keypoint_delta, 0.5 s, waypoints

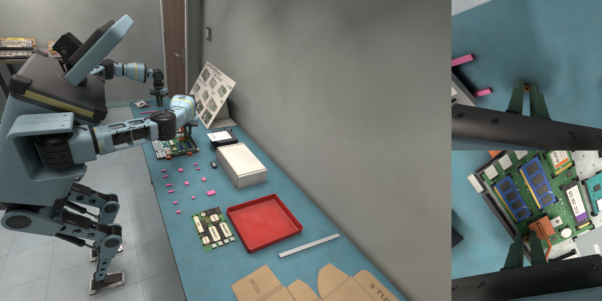R -151 676 1066, 0 100 1, -99 0 -15, 12. L -403 699 1491, 0 100 0, 100 0 -9, 12. Base. Camera 713, 5 58 81, 100 -9 0

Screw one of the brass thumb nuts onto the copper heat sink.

R501499500484501538514501460 L500500500489500501512500499 B500500500
